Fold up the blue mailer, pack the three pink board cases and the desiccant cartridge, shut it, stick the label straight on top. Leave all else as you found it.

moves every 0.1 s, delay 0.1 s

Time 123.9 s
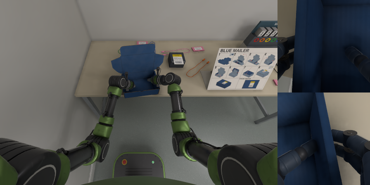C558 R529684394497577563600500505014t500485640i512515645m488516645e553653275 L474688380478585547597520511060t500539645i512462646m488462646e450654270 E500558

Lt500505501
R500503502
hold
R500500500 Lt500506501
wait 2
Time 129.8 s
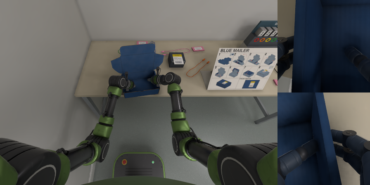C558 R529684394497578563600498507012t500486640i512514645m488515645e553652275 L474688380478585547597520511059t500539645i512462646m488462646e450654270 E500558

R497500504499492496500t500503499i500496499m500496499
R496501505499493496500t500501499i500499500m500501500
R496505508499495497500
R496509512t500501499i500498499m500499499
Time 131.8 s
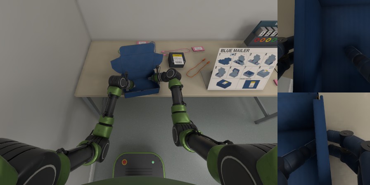C558 R529688401490578561599499516003t500490640i512510644m488510644e554649284 L474688380478585547598519511060t500539646i512462646m488462646e450654270 E500558

hold
Lt500507500
Rt500520489m500482492
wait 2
R501506499502500501500t500516492i500487495m500486494
R500508498504500501500t500512495i500490497m500489496
R500510497506499501500t500509496i500493498m500492497
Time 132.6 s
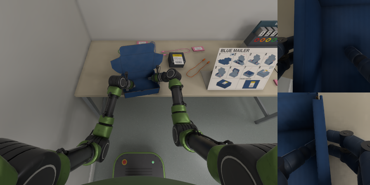C558 R529688401490577563599500516003t500490640i512510644m488511644e554649283 L474688380478585547598519511060t500539646i512462646m488462646e450654270 E500558

R500512497507499501500t500507497i500494498m500493498
R499514497507499502500t500506498i500495499m500494499
R499514496507499502500t500505498i500495499m500495499
R499516496508499502500t500502500i500493498m500494498
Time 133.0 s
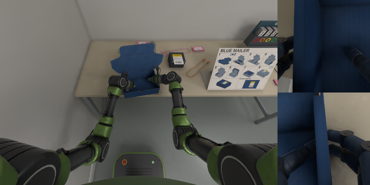C558 R529689401488573568599500517005t500490641i512512645m488512645e554650281 L474688380478585547597519511060t500539646i512462646m488462646e450654270 E500558

R499518495509498502500i500493497
Rt500501500i500494497
Rm500495498 Lt500507500
Ri500494498 Lt500507500
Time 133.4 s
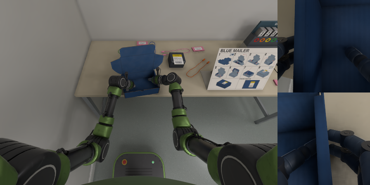C558 R529689401489572569599499517006t500489641i512512645m488512645e555651280 L474688380478585547597519511060t500540646i512462646m488462646e451654270 E500558

R498518495t500503500i500493498m500493498
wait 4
E492496
E468485
Lt500506501 E434469
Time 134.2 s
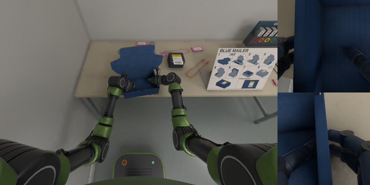C557 R524689402486572568598499520005t500489642i512512645m488512645e553651282 L470688379476585547597520514060t500540645i512462646m488462646e449654268 E498557

E402453
E383445
E385445
E406455
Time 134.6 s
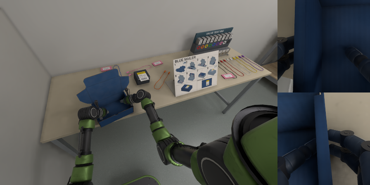C545 R452693394460572557581499559005t500489642i512512645m488512645e528655297 L412692351459585533583520553060t500539645i512462646m488462646e439658242 E474546

E441472
R501518495 Lt500506501
hold
hold
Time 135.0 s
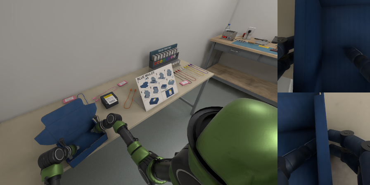C540 R420695380449572547567499574005t500489642i512512645m488512645e514657300 L389694330453585524570520568060t500539645i512462646m488462646e438660228 E462540

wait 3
E503501
Lt500505501 E521510
E551524
E586541
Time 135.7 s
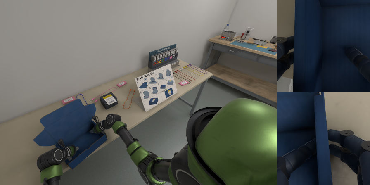C541 R425695383451572549570499572005t500489642i512512645m488512645e516656300 L393693334454585525573520566060t500539646i512462646m488462646e438659231 E464541

E611553
E618556
E605550
E574535
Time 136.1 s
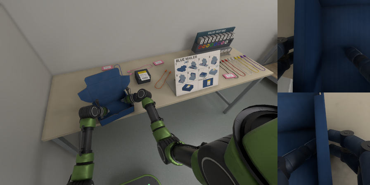C553 R496691402476572565593499536005t500489642i512512645m488512645e544652289 L446689371469585542593519530060t500539646i512462646m488462646e444655259 E489553

hold
hold
hold
hold
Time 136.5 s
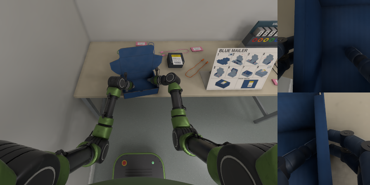C558 R529689401489572569598499517005t500489642i512512645m488512645e554651280 L474688380478585547597519511060t500539646i512462646m488462646e450654270 E500558

hold
hold
R499507495502498501500 L499503498t500505500
R501498495497499500500t500509496i500488496m500489496 L500499499
R508495495497502501500t500513494i500485494m500485494 L505498504498503502500
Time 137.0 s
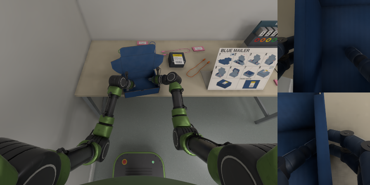C558 R529689400489574566598499517005t500489642i512511645m488511645e554650280 L474687380477585547597520511060t500540646i512462646m488462646e450653270 E500558

R515495494500505501500t500513493i500485493 L511498509499507502500
R522495493502508501500t500515492i500484493m500485493 L516499513500510501500
R525496494502510500500t500510496i500489496m500489496 L519499515500511501500
R525497495501511500500t500509496i500490496m500490496 L520500516500511500500t500501500
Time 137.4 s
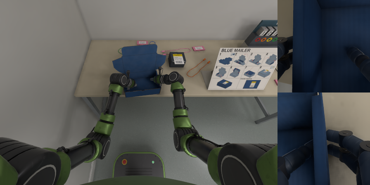C558 R535688398493575566599500511004t500489642i512510645m488510645e555651276 L478687382480586548598521502063t500543646i512462646m488462646e452652273 E500558

R524499496501511500500 L519501517500510500500
R518500497t500510496i500490496m500490496 L514501513500508500500t500499500
hold
Lt500498500
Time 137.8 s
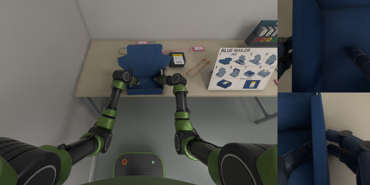C558 R541688397499574567600500502004t500488643i512510645m488510645e556652274 L483687387485586549598521493063t500542645i512462646m488462646e453650278 E500558

Lt500498500
Lt500497500
L499500499
Lt500497500
hold
L499500498
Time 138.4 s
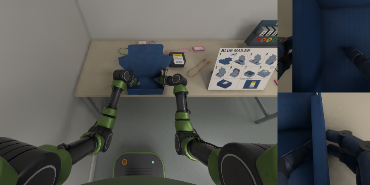C558 R541688397500574567600500501004t500488643i512510645m488510645e556652273 L483687387485586549597521493060t500539645i512462646m488462646e453650278 E500558

R500499498
hold
hold
hold
R499500499t500509496i500493497m500493497 L497496502504498496500t500499500
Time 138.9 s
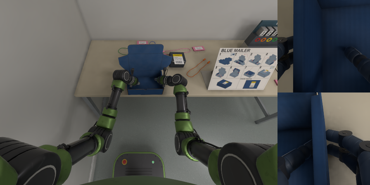C558 R541688397500574567600500501004t500488643i512510645m488510645e556652273 L483687387485586549597521493059t500538645i512462646m488462646e453650278 E500558

R498500499t500503499i500498499m500498499 L494493506508497492500t500494499i500504500m500504500
Rt500499500i500501500m500501500 L492489509512496488500t500487498i500510499m500510499
R498498498 L491487510514496487500t500485497i500512499m500512499
R499493496t500498500i500501500m500501500 L491487510514496487500t500499501i500502501m500502501
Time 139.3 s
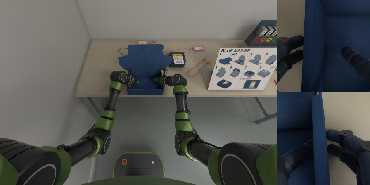C558 R541688397500574567600500501008t500487643i512511646m488512646e556652273 L482685389491582557599512498041t500528644i512470646m488470645e451652274 E500558

R500487493t500500499 L492486509514496487500
R500482491500499500500t500495500i500506500m500506500 L494477501509497490500i500496501
R501478489t500494501i500507500m500507500 L497467492t500505501i500497500m500497500
R500471486499499500500t500488502i500511500m500512500 L499457485500499497500t500506500i500496500m500496500
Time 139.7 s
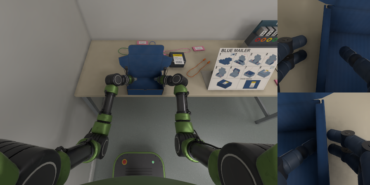C558 R541684395499574567600500502016t500483643i512516646m488516646e556653272 L480678391498575566600500502047t500532646i512468647m488468647e449653270 E500558

R501463483498499500500t500494502i500507501m500507501 L497456480498500500500
R500457481497499500500t500492502i500509501m500509501 L483461476495502501500
R504454479 L466470471493503502500
R521457476500500500500t500495500i500506500m500505500 L451476467492505503500m500499500
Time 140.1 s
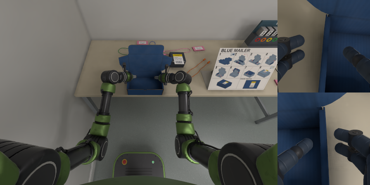C558 R541672390498576565600500503035t500473646i512525647m488525647e556653270 L476666385499578563600501501055t500537646i512465647m488465647e448653269 E500558

R541461472503499500500m500503500 L444480465491506504500
R558465470506499500500t500498500m500502500 L442481464491507505500
R566466468509498499500t500498500m500502500 L442481464491508505500
R569467468510498498500t500499500i500501500 L442481465492508505500
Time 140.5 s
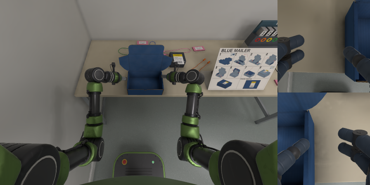C558 R556660381498573569600500504041t500470645i512529647m488528647e559654266 L459660374500583556600505494055t500537646i512465647m488464647e444654268 E500558

R569467468511498497500t500499500i500501500 L445482466492508505500
R569467468511498497500 L458487475494506504500
R569467468511497496500t500499500i500501500m500501500
R569467468512497495500
